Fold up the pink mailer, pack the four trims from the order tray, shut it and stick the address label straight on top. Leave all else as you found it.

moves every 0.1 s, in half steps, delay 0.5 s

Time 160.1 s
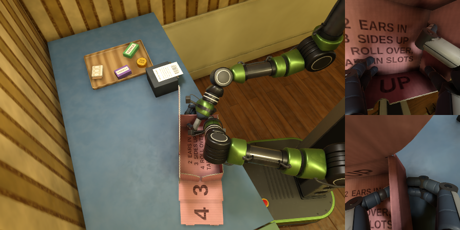C559 R507725377446583489504516599016t500483627i512515630m488516630e621668415 L528720358502596528504472596113t500559646i512418640m488440647e610666309

R522410500503502476500m500499499 L506530511t500495501i500526509m500505502
R522414500501510476500 L508530512t500502500i500524508m500503502
R516438499496522479500 Lt500506500m500502502
R509466498493532484500 Lt500507499i500521507m500501502
R502488498490538488500t500499500i500502500m500501500 Lt500508499
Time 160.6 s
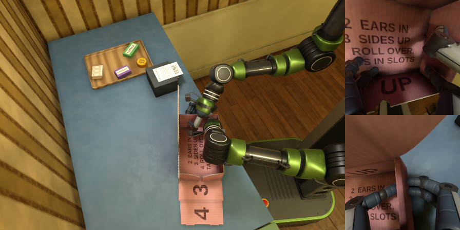C559 R509718376452587488504515599015t500484628i512515630m488517630e621668415 L527721358503596527503473596107t500553647i512416640m488441646e609666309

R498494498488540489500t500498501i500502501m500501501 Li500519506m500500501
R498496498488540489500i500502501 L508528510t500508499i500518506
R500496498488542489500t500498501m500501501
R500496498489542492500i500501500 Lt500509499i500517506
R501496496489542492500 Lm500500502
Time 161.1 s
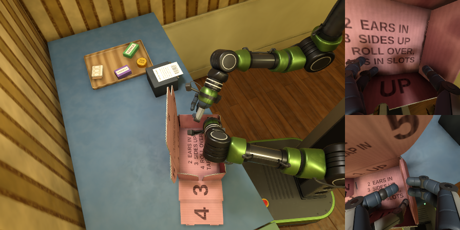C559 R513705376463593493523517596015t500484628i512515630m488516629e620668415 L527721359502597526503474597105t500552647i512419641m488440646e609666309

R500496498489540492500
R500496498490538490500
R500506500493534493500
R498514500499526494500
R500516500503516496500
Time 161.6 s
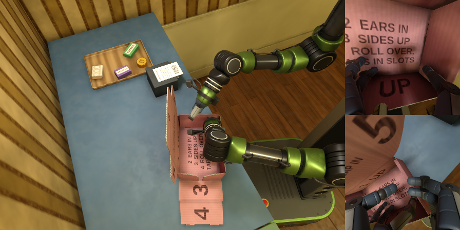C559 R513704375468595495553522582019t500481629i512518630m488518630e622668415 L527721359502597526503474597106t500553647i512419641m488440645e610666309

hold
hold
hold
hold
hold
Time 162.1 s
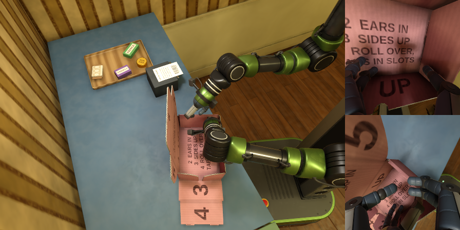C559 R513705375473596499571521567019t500481629i512518630m488518630e621668415 L527721359502597526503474597106t500553647i512419641m488440645e609666309

R497502504
R497504504
hold
R499502504
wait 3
R493502503500496498500 L508528510t500509498
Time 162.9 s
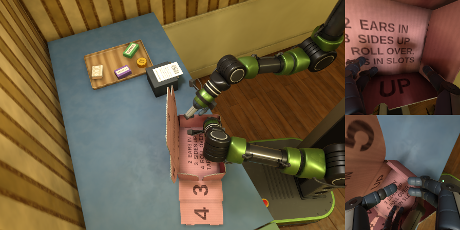C559 R513706375473596499572521566019t500481629i512518630m488518630e621668415 L527721359502597526503474597106t500553647i512419641m488440645e609666309

R489502506503492496500 L508528512t500510498i500516506m500498501
R489502506502492498500 L507528514t500514498i500514506m500495501
L507528514t500516499i500513506m500495502
L507528514t500517498i500514506m500495502
L507528514t500520496i500517507m500493502
L507530516t500523494i500518507m500491501
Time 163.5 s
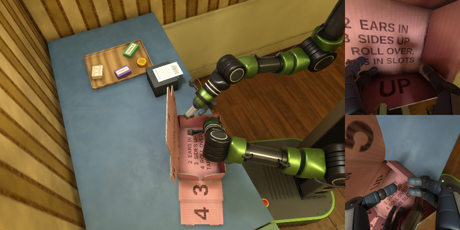C559 R513706376474596499571520568019t500481629i512518630m488518630e620668414 L527721359502597526503474597107t500553647i512419641m488439645e609666309

L507530516t500526493i500520507m500490501
L507530516t500529492i500520507m500489500
L509532516t500531490i500519506m500488499
L509532514t500530489i500517505m500484498
L509534514t500530488i500516504m500480496
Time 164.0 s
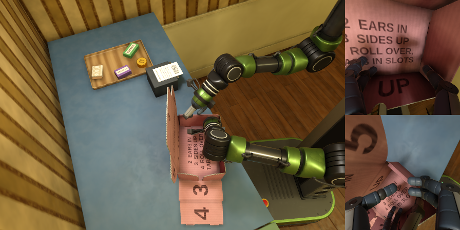C559 R512706376474596500569519569019t500481629i512518630m488518630e620668414 L527721360502597525502475597106t500553649i512424644m488437647e609666310

Lt500529487m500477494
Lt500527487m500473492
Lt500527487m500469490
Li500508502m500467489
L511536508i500502501m500467488
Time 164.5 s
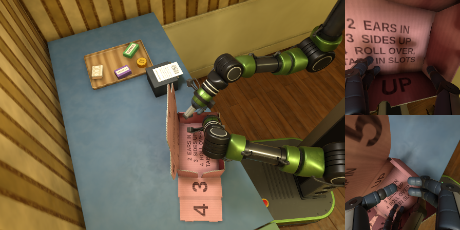C559 R512706376474596500569519569019t500481629i512518630m488518630e620668414 L527720361502597526503474597108t500565647i512434648m488445651e609666310

L511536506t500518490i500498500m500469488
Lt500516491i500494499m500472488
Lt500515492i500492499
R499502506 L511536504t500515493i500490498
R500504531500504498500 L511536508t500514493i500489498
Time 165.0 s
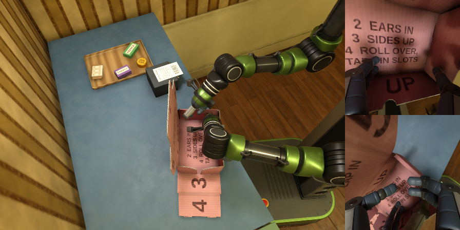C559 R512706376474596500569519569019t500481629i512518630m488518630e620668414 L527720362502596527503473596118t500575644i512444650m488435648e608665310

R500506549500506498500 L511534516t500512495i500485498m500508504
R499506545 L512532521t500510495i500482497m500520508
R499508526500502500500 L512534523t500510496i500481497m500521509
R498512510 Lt500510496i500480497m500514505
R499516504 L511534514t500509496i500479496m500515505
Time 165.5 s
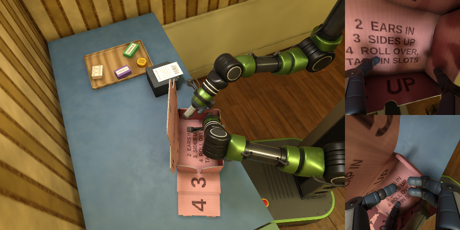C559 R512706377474597500570519569019t500481629i512518630m488518630e620668414 L527721362501596528503472596126t500576643i512445648m488410637e609666310

R500520502 Li500478495m500515505
R498522502 Lt500510495i500477494m500514504
R498524502 Lt500510496i500476494m500512504
R498530502m500501502 Li500476493m500511504
R498532502m500503504 Li500475492
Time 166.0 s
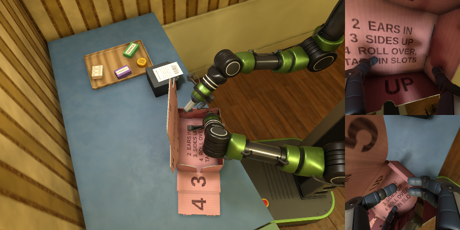C559 R512708383474597500571519568019t500481629i512518630m488518630e622668415 L527720364501596529503471596122t500572645i512440648m488425644e609666310

R496534501 Li500475490m500497499
R496532501m500505508 Lt500514495i500475490m500494498
Rm500507510 Li500474490m500492498
Rm500508512 Lt500515494i500473489m500493498
Rm500509513 Lt500516494m500493498
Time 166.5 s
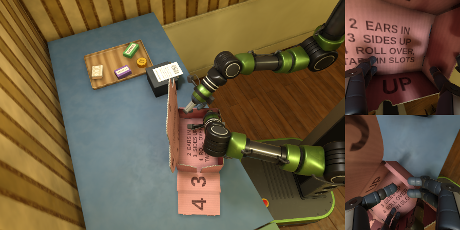C559 R513710384474597500571519568018t500481629i512518630m488514625e622668415 L527720365500596529503471596113t500568646i512436649m488439649e609665310

Rm500510513 Li500472488
Rm500512514 Lt500517494m500494498
Rm500513514 Lt500517493i500471487
R494532499 Lt500518493i500470487
R494540499m500514514 Li500469487
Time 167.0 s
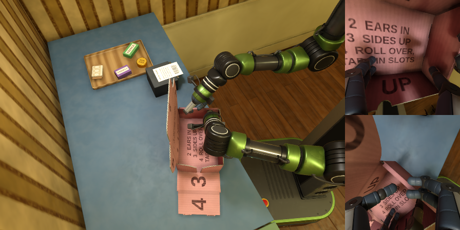C559 R513711384475597500571518568017t500481629i512518630m488513624e622668415 L527720365500596529503471596115t500567646i512436648m488433647e609665310

R494548501m500515514 Lt500519492i500469486
R494550501 Li500468485
Rm500516514 Lt500520492i500467485m500498499
Lt500520492
Li500512506m500495500
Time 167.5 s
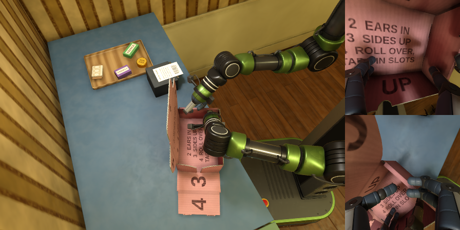C559 R513710383475597500571518568018t500481629i512518630m488514626e622668415 L527720365500596529503471596116t500567646i512436648m488431646e608665310

Li500524511
Lt500515493i500525512m500493501
Li500515506m500492501
R496542501t500494500i500506500m500522512 Lt500503498i500513504m500505501
R496524501t500486501i500514501m500533511 L510534502t500490499i500518502m500511500
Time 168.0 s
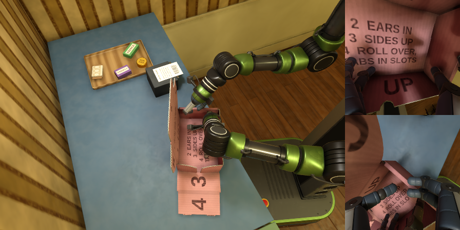C559 R513711383476597501572517568018t500481629i512518630m488515627e621668415 L527721364502596528503472596126t500571645i512406635m488435645e608665311

R496504501t500478512i500522512m500547517 L511534498t500488500
R499490506t500480515i500523515m500551518 L509530494t500486501i500518503m500514501
R502482509t500486513i500516513m500549515 L510522492t500486501i500521504m500516502
R506480513 L510510492t500487500i500521503m500515501
R506480509t500496503i500502502m500542501 L508494489t500488500i500518502m500513496
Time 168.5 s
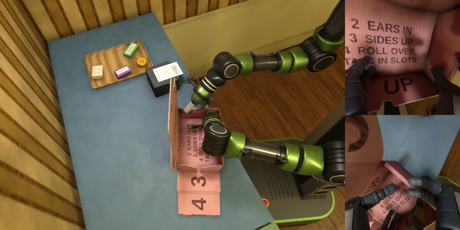C559 R512711383476597501572517568026t500476629i512522631m488517627e621668415 L527721364502596527504473596122t500570645i512427644m488435646e608665311

R505480495500498500500t500497501i500501501m500534497 L500466480t500489494i500515493m500512489
R506478479500496498500m500515497 L491438464506500501500t500488489i500515485m500513485
R511482467499492494500m500487501 L483426442499498506500t500487485i500513486m500511488
R515490466500490488500m500479502 L479432422493498513500t500488488i500511491m500511493
R516496469501488484500m500479501 L472442407489496516500t500489493i500510497m500510498
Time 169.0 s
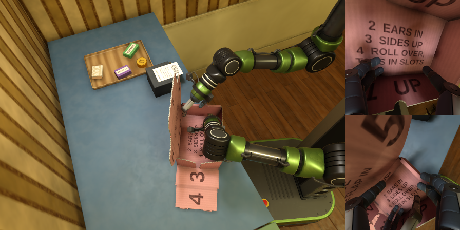C559 R512705383475597501572518567078t500455645i512545646m488554648e621669415 L528721362503595530504470595077t500549645i512454646m488456646e610666310

R516500471502488482500m500488500 L471454400486496518500t500490497i500510499m500512499
R516502471502488482500 L472470395488498518500t500489500i500505500m500505500
R518500471501486484500 L479486390490498518500t500495500i500505500m500505500
R518500469501486484500 L484496385493498517500t500495500i500504500
R518504469499486484500 L487500383493498517500t500497498i500504499m500504499
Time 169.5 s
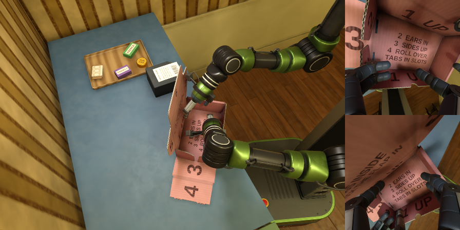C559 R514701378481598500569513571079t500453645i512546647m488552647e617668414 L524707349497596528504472596040t500530630i512472631m488473631e610666307

R515518466499490484500 L487502383495500515500t500491495i500507497m500508497
R511532467500492488500 L486504387495500515500t500497499i500502499m500502499
R508548471 L486508397495500513500t500495498i500504498m500504498
R504556478501498496500 L489516412496498511500t500504503i500498502m500496502
R502562488 L495528434
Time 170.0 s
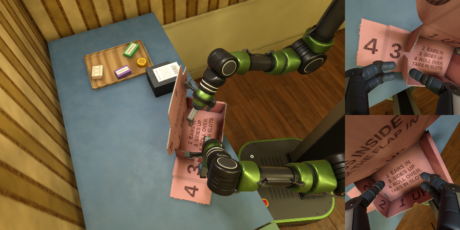C559 R518702371494600500562504578076t500453645i512546647m488547646e611668411 L518703324483596522506479598022t500520629i512481631m488481631e611666303

R501562494 L499542453
R502560500 L499550465
R502556500 L500554469
R502548500 L500554467
R502540500 L500552467
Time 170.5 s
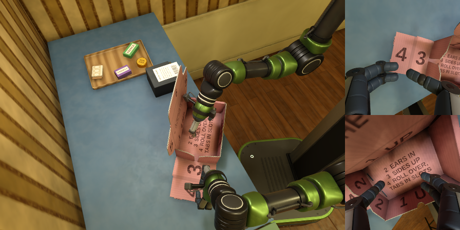C559 R519712365501600500560500580076t500453645i512546647m488547646e609667410 L515706302474595519507482598017t500518628i512483630m488483630e610666299

R502532502 L500548469
R502526502 L501544474
R504518503 L501528484
R504518503
Rm500498501
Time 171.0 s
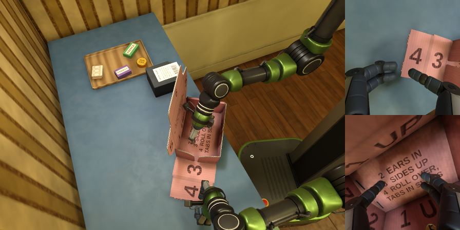C559 R519724365501600500560500580076t500453645i512546647m488547646e610667410 L514719294474595519507482598020t500519629i512482631m488482631e609665297

Ri500498501
Rt500499501
Rm500497501
Ri500497501
L500500500
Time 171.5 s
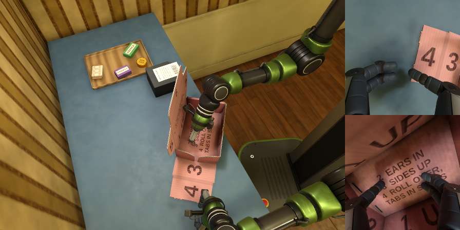C559 R519725364500600500560500580077t500453645i512547646m488548646e609667410 L514724291474595519507482598020t500519629i512482631m488482631e607665295

Rm500496501
Ri500497501
Rt500498500i500496501
Rm500496501
hold
Rm500496501
R504510503 L495500505498502500500
R505494503i500496501m500495501 L489498514498506500500
R509484508498502502500t500499501 L482498521498510500500
R513478515498506502500 L480496527500512500500
R517478526498512502500t500501500i500501500m500501500 L482496529500514500500
R518486534500516500500i500503499m500503499 L482496531500514500500
R517496538500518500500 L480498531498514500500
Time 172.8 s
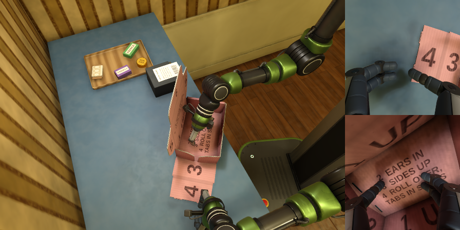C559 R519725365501600501560499580077t500452645i512546647m488546647e609667410 L514724291474595519508483598020t500519629i512482631m488482631e606665295

R515502538500520500500 L480500531498514500500
R512510531500516500500 L480502527500512500500
R508518520500510500500m500501500 L489506522
R504524511 L495510517500504500500
R503528505 L501512515
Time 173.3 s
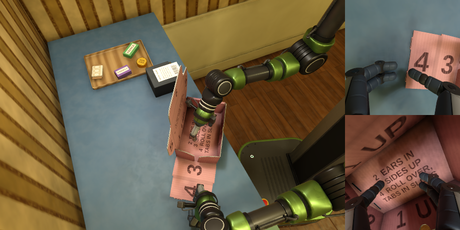C559 R522721369500600500565500576075t500452646i512545647m488544647e615668412 L509723297476595520517483597020t500519629i512482631m488482631e600663295

R504522503 L502510509
R504518503 L503508505
R504518503500500500500
hold
Ri500499501
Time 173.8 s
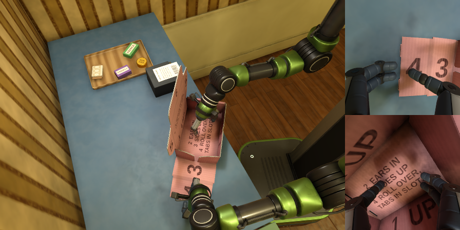C559 R523725374500600499572500569076t500453646i512546646m488546646e618668414 L506725302478595522524484596020t500519629i512482631m488482631e597661296

hold
Rm500499501 L500504500
L500512498
L501516496
L502510498
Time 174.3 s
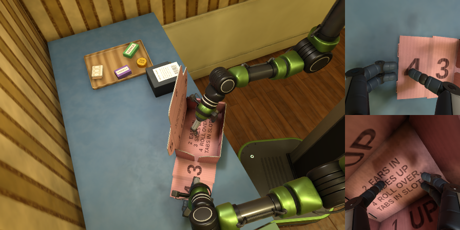C559 R523725374500600500572500569077t500453645i512547646m488546646e618668413 L506726303478595522524484596020t500519629i512482631m488482631e596661296

Ri500498502m500499502 L501504504
L504502513
L505500517
Ri500498501 L504500519
L503496517
L502492511
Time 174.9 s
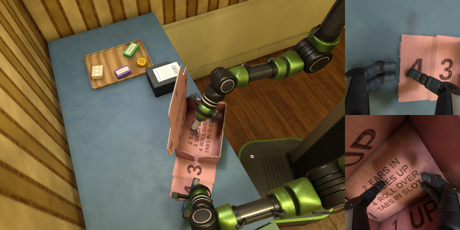C559 R523725374500600500572500569077t500453645i512547646m488546646e617668413 L506728302478595521524484596020t500519629i512482631m488482630e596661295

L501486506m500502500
L499482504
Ri500497500m500499500 L499476506m500504499
L500472510m500505498
L503468515502500498500
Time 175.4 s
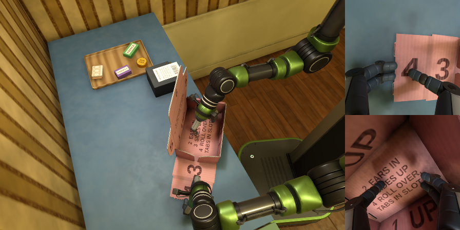C559 R523725374501600501572499569076t500453645i512547647m488546647e617668413 L507727305478595521524484596022t500519629i512482631m488479632e597662297

L504464521506500499500m500507498
L505462527511502498500m500508497
L507460534515504497500m500510496
L508464540517504497500m500512495
Ri500496501m500498501 L509468547519506496500m500514495
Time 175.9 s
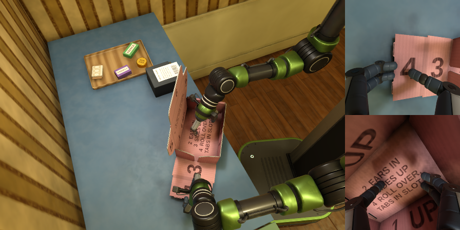C559 R523725374500600500572499569077t500453645i512547647m488546647e617668413 L507723306478595521524484596022t500519629i512482631m488477632e598662297

Rt500499501 L510478551517504495500m500514496
L512486551515504497500
L513492549513502498500m500506501
L511496545511502498500m500501503
L510500543m500498504
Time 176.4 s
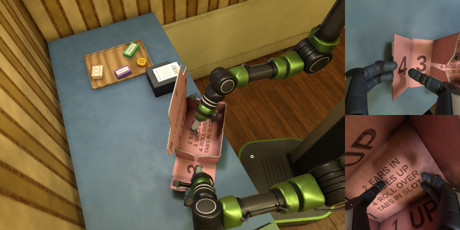C559 R523725374500600500572499569077t500453645i512547646m488547646e617668413 L508713311480593531526475593022t500519629i512482631m488479629e598662297

L511504539m500496505
L506502524m500494505
L500500498m500492505
L495498475m500491505
L492500458496498501500m500490505
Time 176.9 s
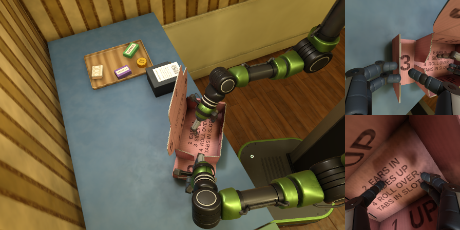C559 R523725374500600500572500569076t500453646i512546647m488546647e617668414 L510711321483590539527466590016t500519629i512482631m488491626e599663299

L489506451493498503500m500490505
Rt500500499 L490512449489498502500m500490505
L489516451487496502500m500491505
L491518455485496503500m500492504
Rt500501500 L490524459487496504500
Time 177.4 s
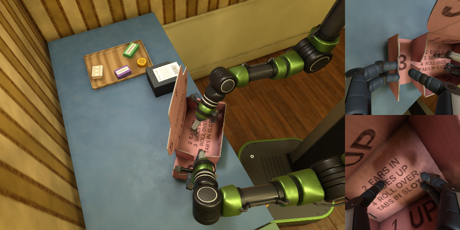C559 R523725374500600500572500569076t500452646i512546647m488546647e617668413 L510710319482591538527467591018t500519629i512482631m488486629e599663299

Ri500496500m500499500 L491532462489496502500m500501499
L494530470491498502500m500505497
L497520483m500506497
Rt500501501
Rm500499501
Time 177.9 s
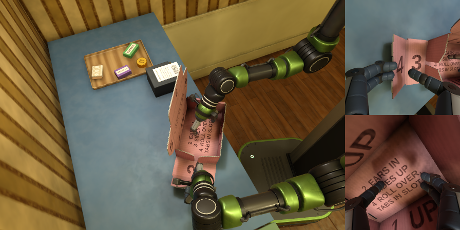C559 R523725374501600501572499569077t500452645i512546647m488546647e617668413 L508713309480593530525475593023t500519629i512482631m488476634e598662297

hold
Ri500496501
L501500506504502499500
L501504515515504497500
L502506521522506494500
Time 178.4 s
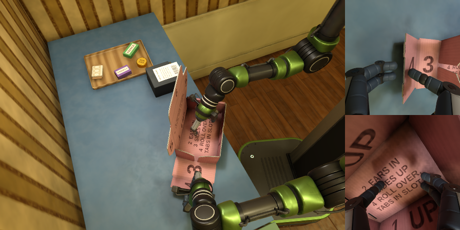C559 R523725374500600500572500569077t500453645i512546646m488546646e617668413 L507718305479594527525479595020t500519629i512482631m488482631e597662296

Rm500499501 L505510525525508495500
L506514530524508494500
Ri500495501 L507520534519506496500
L508518540515504497500
L509504545511502498500
L509488545508502500500
